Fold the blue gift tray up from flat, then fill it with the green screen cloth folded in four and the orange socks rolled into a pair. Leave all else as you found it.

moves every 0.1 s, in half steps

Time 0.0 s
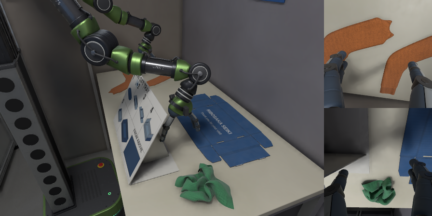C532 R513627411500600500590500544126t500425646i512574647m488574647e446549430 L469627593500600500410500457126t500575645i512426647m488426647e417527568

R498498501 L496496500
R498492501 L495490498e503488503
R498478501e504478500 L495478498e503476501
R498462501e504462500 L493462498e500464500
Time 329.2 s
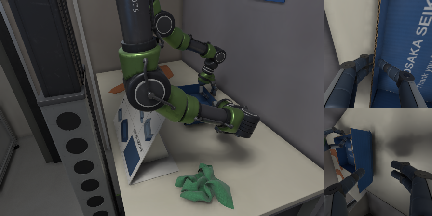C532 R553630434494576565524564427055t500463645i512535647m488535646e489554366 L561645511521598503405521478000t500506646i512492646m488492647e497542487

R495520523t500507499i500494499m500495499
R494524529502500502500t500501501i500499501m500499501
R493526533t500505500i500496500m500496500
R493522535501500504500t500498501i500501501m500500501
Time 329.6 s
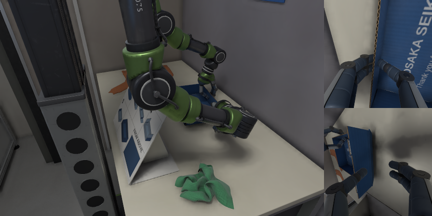C532 R553633438494575565523565427046t500468645i512531647m488532646e492554367 L561645511521598503405521478000t500506646i512492646m488492647e497542487

R492514537i500501500
R490506539
R489498541500500502500t500499500
R489492543499500504500
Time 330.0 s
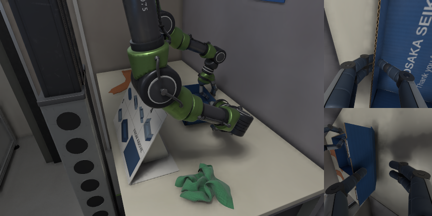C532 R552635443493575565522565428047t500467646i512532647m488532647e495554368 L561645511521598503405521478000t500506646i512492646m488492647e497542487

R489490543
R489488543499500504500
R489488543499500504500
R489490543499500504500
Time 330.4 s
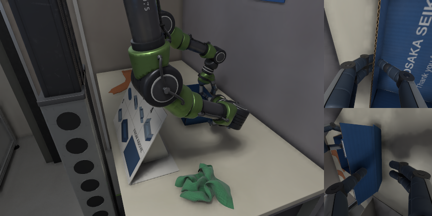C532 R550633450491575565521565427047t500467645i512532647m488532647e495554369 L561645511521598503405521478000t500506646i512492646m488492647e497542487

R489492543499500504500
R489496543499500504500t500499500
R489498543499500504500
R489502545501500504500
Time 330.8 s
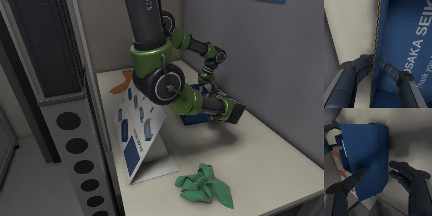C532 R549632456489576565520565427047t500468645i512532647m488532647e497553371 L561645511521598503405521478000t500506646i512492646m488492647e497542487

R489506543
R488512540500500502500t500498500
R490516537498500502500
R491520533492500500500
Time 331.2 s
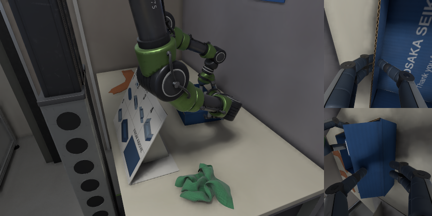C532 R547634463488575565518566427048t500467645i512532647m488532647e499553374 L561645511521598503405521478000t500506646i512492646m488492647e497542487

R492522529484500497500
R493520523478500496500
R494516517473500492500
R495510513471500494500
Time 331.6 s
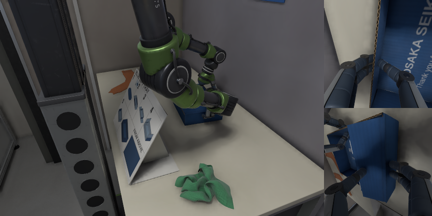C532 R546637467489580559519560422048t500467645i512532647m488532647e501552377 L561645511521598503405521478000t500506646i512492646m488492647e497542487

R496506511471502492500
R496508509471502492500
R496508509471502492500
R498510508471500494500t500500501
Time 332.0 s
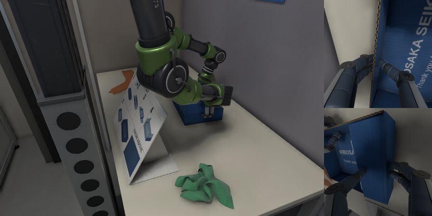C532 R545638468493590544521545413048t500466645i512532647m488532647e499553377 L561645511521598503405521478000t500506646i512492646m488492647e497542487

R498510508473500494500
R499510506478500496500
R499508504484502497500
hold
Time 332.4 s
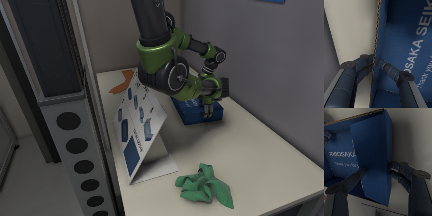C532 R545640469495594532522533408048t500466646i512532647m488532647e500552379 L561645511521598503405521478000t500506646i512492646m488492647e497542487

R500502502494500499500
hold
hold
hold
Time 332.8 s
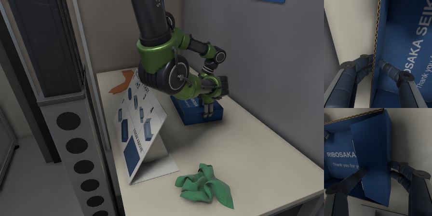C532 R545640469495595530522531407048t500466646i512532647m488532647e500552380 L561645511521598503405521478000t500506646i512492646m488492647e497542487

Rt500501500
R498502500
R498504500t500507498i500496499m500495499
R498508500t500512497i500491498m500491498
R498516502498500500500t500515496i500489498m500489498
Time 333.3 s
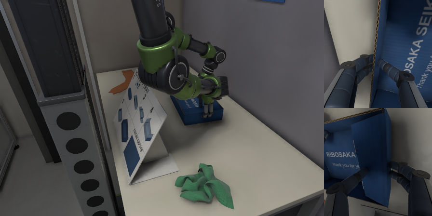C532 R545641469495595530522530407040t500472644i512529646m488529646e500552380 L561645511521598503405521478000t500506646i512492646m488492647e497542487

R498520502t500511497m500491498
R498526502496502499500t500504500i500494500m500494500
R498530502t500497501i500498500m500498500
R498528502496500499500
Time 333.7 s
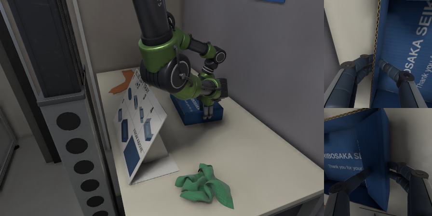C532 R546644468496596529521529407034t500476643i512527646m488527646e501552381 L561645511521598504405521478000t500506646i512492646m488492647e497542487

R498522502t500496501i500499500m500499500
R498516502t500498501i500500501
Rt500498501m500500501
hold
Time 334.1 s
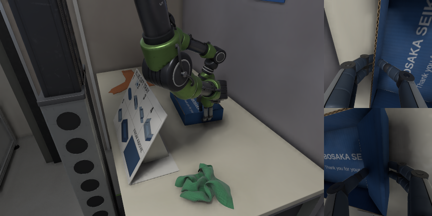C532 R545646468496596528522528407040t500471644i512529647m488528646e502551382 L561645511521598503405521478000t500506646i512492646m488492647e497542487

R498504502t500499501i500500499m500501500
hold
Ri500500499
Ri500500501
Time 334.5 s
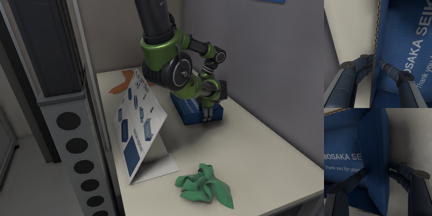C532 R545646468496596528522528407042t500470645i512529646m488529646e502551382 L561645511521598503405521478000t500506646i512492646m488492647e497542487

R498504500498500500500t500503499i500498500m500498500
R498510498492500498500t500506499i500496500m500496500
R499516496484500497500
R497518495478502496500
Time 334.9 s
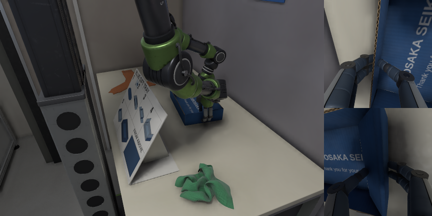C532 R546647468497597524522524405038t500472645i512527646m488527646e503551383 L561645511521598503405521478000t500506646i512492646m488492647e497542487

R497516493475502493500
R499514494475502493500
R499510494477500493500t500502500
R501508494480500496500
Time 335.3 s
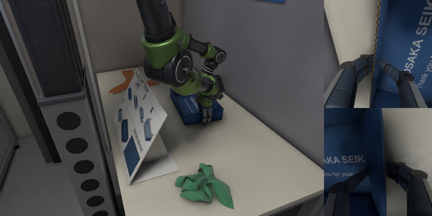C532 R546649467500599512522511403035t500474644i512526646m488526646e503550386 L561645511521598503405521478000t500506646i512492646m488492647e497542487

R501504494482500496500t500504500i500497500m500497500
R501504494
Ri500497500m500497500
Rt500505499i500497499m500497499
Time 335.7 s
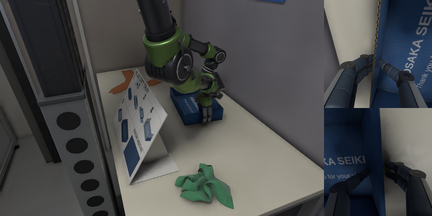C532 R546649466502600506522505403030t500475645i512523646m488523646e504550387 L561645511521598503405521478000t500506646i512492646m488492647e497542487

Rt500505499i500497499m500497499
R500500500t500506499i500497499m500497499 L500500500500500500500
Rt500506499i500497500m500497500
Rt500507499i500496500m500496500
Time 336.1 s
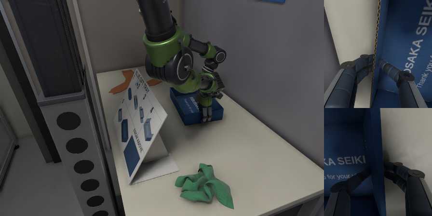C532 R546649467502600505522505403025t500478644i512520645m488520645e504550388 L561645511521598503405521478000t500507646i512492646m488492647e497542487

Rt500508498i500496499m500496499 L498500500
Rt500509498i500495499m500494499
Rt500509497i500494498m500493498
Rt500510497i500493498
Rt500511497m500492498 L498504500
Rt500511496i500492498 L498506500
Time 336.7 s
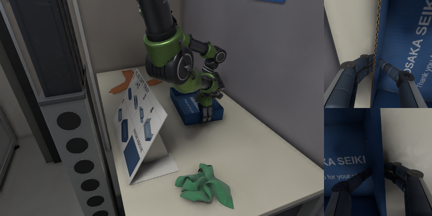C532 R546649467502600505522505403021t500480644i512518645m488518646e504550388 L561645511521598503405521478000t500507646i512492646m488492647e497542487

Rt500512496i500491498m500491497 L498508500
Rt500513495m500490497
Rt500514495i500490497m500489497 L496508499
L496510499
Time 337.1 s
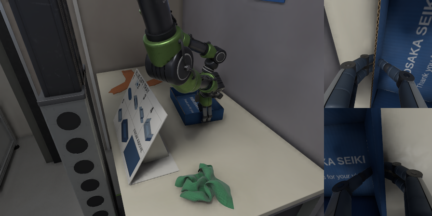C532 R546649466502600505522505403019t500481644i512518646m488518646e504550388 L561645511521598503405521478000t500507646i512492646m488492647e497542487

Rt500515494i500488496m500488496
hold
Rt500517493i500487495m500487495
hold
Rt500518493i500486495m500485495
Rt500519492m500485494
Rt500520492i500485495m500484494
hold
Rt500521491i500484494m500483493
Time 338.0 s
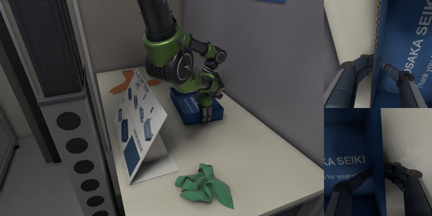C532 R546649466502600505522505403018t500482644i512517646m488517646e504550388 L561645511521598503405521478000t500506646i512492646m488492647e497542487

Ri500483493m500482493
hold
hold
R500498502
R499496504
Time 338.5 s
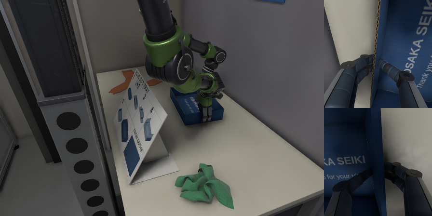C532 R546649466502600505522505403018t500482644i512517645m488517646e504550388 L561645511521598503405521478000t500506646i512492646m488492647e497542487

R501494504500500498500
R502494502498500498500
L496508499
R502498500
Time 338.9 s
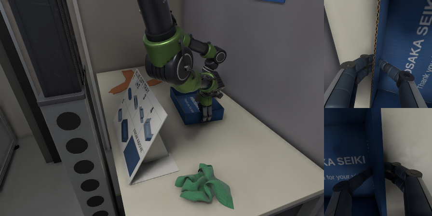C532 R546649466502600505522504403018t500482644i512517645m488517646e504550388 L561645511521598503405521478000t500506646i512492646m488492647e497542487

R500498498498500500500
R500498498496500499500
R501498496
R501498496496500499500
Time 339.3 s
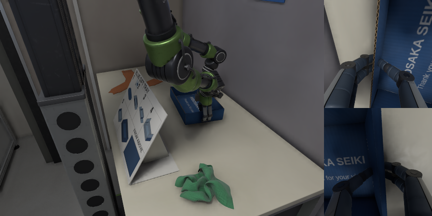C532 R546649466502600503522503402018t500482644i512517645m488517646e504550388 L561645511521598503405521478000t500506646i512492646m488492647e497542487

R501498494
R502498492496500497500
L494510499
R500500490
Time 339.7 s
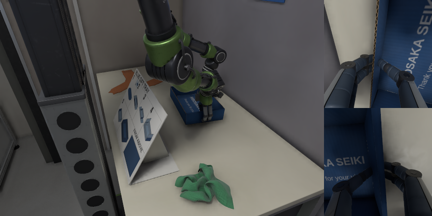C532 R547648466503600502522501402018t500482644i512517645m488516646e504550388 L561645511521598503405521478000t500506646i512492646m488492647e497542487

hold
R498500489
hold
hold
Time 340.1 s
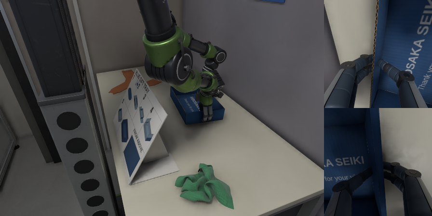C532 R547648466504600502522501402016t500482644i512515645m488515645e503550387 L561645511521598503405521478000t500506646i512492646m488492647e497542487

hold
hold
hold
hold
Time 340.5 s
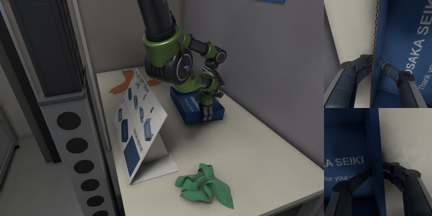C532 R547648466504600502522501402016t500482644i512515645m488515645e503550387 L561645511521598503405521478000t500506646i512492646m488492647e497542487

R497500493500500502500
R498500491504500503500
R498500491509500504500
R498500489514500503500
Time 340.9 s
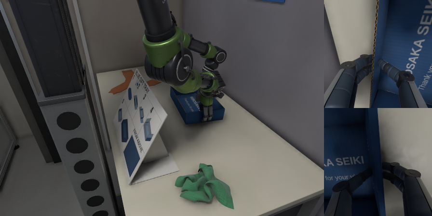C532 R547648465502600505522504403015t500482644i512514645m488514645e503550387 L561645511521598503405521478000t500506646i512492646m488492647e497542487

R498502489518500504500
R498500489520500504500
R498500489520502504500
R498500491520502504500t500522490i500488495m500488494
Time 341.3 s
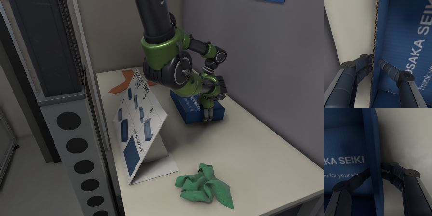C532 R547648465500599515522515403014t500482644i512512644m488512644e502551384 L561645511521598503405521478000t500506646i512491646m488492647e497542487

R498500491520500504500
R498500491518500504500
R498498491516500503500
R497498493512500502500
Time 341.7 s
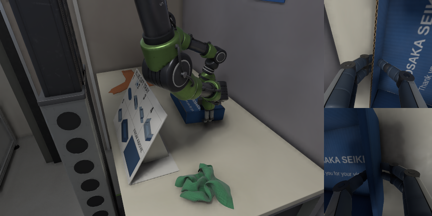C532 R547648465499597524521523405012t500483644i512511644m488511643e502551382 L561645511521598503405521478000t500506646i512491646m488492647e497542487

Ri500491496m500490496
hold
hold
hold
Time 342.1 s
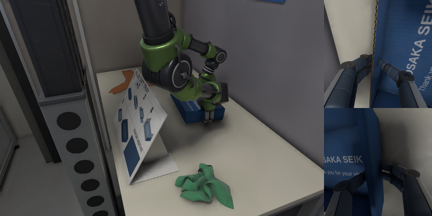C532 R547648465498597526521526406011t500483644i512511643m488511643e502551381 L562645511521598503405521478000t500506646i512491646m488492647e497541487

hold
hold
R497500495504500503500
R497500493505500503500
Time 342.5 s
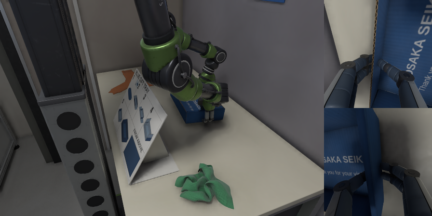C532 R547648465498596526521526406010t500484644i512511643m488511643e502551381 L562645511521598503405521478000t500506646i512491646m488492647e497541487

R497498493508500502500
R500498492508500502500
R500498492510500502500i500491497m500491498
R500498492512500502500
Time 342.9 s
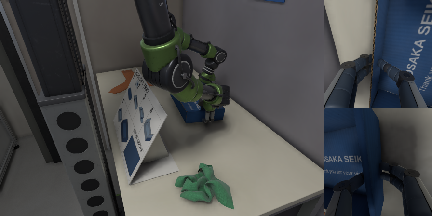C532 R547648464497595529521530407010t500484644i512511643m488511643e502552381 L562645511521598503405521478000t500506646i512491646m488492647e497541487

R500498492512500502500
R500498492510500502500
R500498492508500502500t500522489i500491497m500491497
R499498494506500501500 L492508498
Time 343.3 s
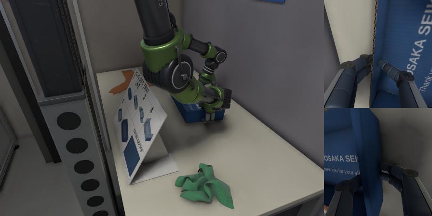C532 R548648464495594535521535409005t500486643i512509643m488509643e502552380 L562645511521598503405521478000t500506646i512491646m488492647e497541487

hold
L492510498
hold
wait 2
R497500495496502499500
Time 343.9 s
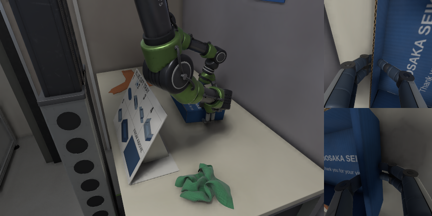C532 R548648464495593535521536409005t500486643i512509643m488509643e502552380 L562645511521598503405521478000t500506645i512491646m488492647e498541487

R498502498492502498500
R498502498484502497500
R498504500478500496500
R498504502475500493500
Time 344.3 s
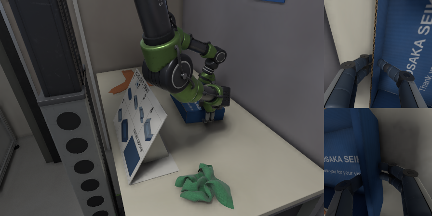C532 R547648464497596529521529407005t500487643i512509643m488509643e502551381 L561645511521598503405521478000t500506645i512491646m488492647e497541487

R498504502471500492500
R497504504473500492500
R498504502475500495500i500490496m500490497
R500504502480500496500
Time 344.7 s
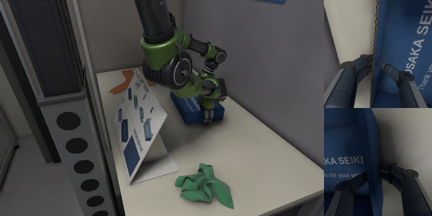C532 R547649464500599515522515403004t500488642i512509643m488510644e503551384 L561645511521598503405521478000t500506646i512491646m488492647e497541487

R500504502484500497500 L496508499
hold
Rt500519491i500489495m500488495
hold
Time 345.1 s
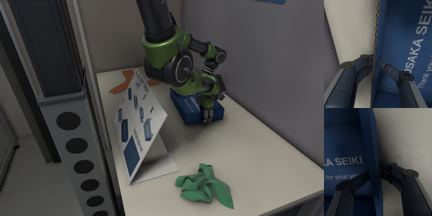C532 R547649464502600508522508403004t500489642i512510644m488510644e503550386 L561645511521598503405521478000t500506646i512492646m488492647e497542487

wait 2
Rt500513494i500491497m500491497
Rt500510496i500494498m500494498
R500502498t500508497i500496499m500496498
Rt500506498i500497499m500496499
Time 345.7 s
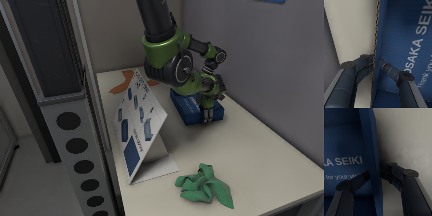C532 R547649464502600508522507403005t500488643i512510644m488511645e503550386 L561645511521598503405521478000t500506646i512492646m488492647e497542487

Rt500505498m500497499
Rt500505499i500498500 Lt500488494
R500502500t500504499i500499500m500498499
hold
